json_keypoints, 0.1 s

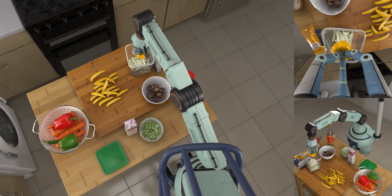R 657 5 234, 7 0 -100, 68 73 5, 9, tips 0 -10 145, 13 8 146, -11 6 146. Camera 112 319 1294, 27 -20 -94, -48 -88 4
{"arm": {"points": [648.4, 4.2, 353.4, 647.0, -5.9, 233.0, 666.4, 15.1, 234.4], "thumb": [0.0, -9.6, 145.4], "index": [13.1, 7.7, 145.7], "middle": [-10.6, 6.0, 145.6]}}

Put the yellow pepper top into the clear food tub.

{"arm": {"points": [654.6, 4.4, 326.5, 653.8, -3.1, 206.3, 667.4, 11.5, 207.0], "thumb": [0.0, -8.4, 145.0], "index": [4.3, 5.2, 141.7], "middle": [-1.8, 4.2, 141.6]}}
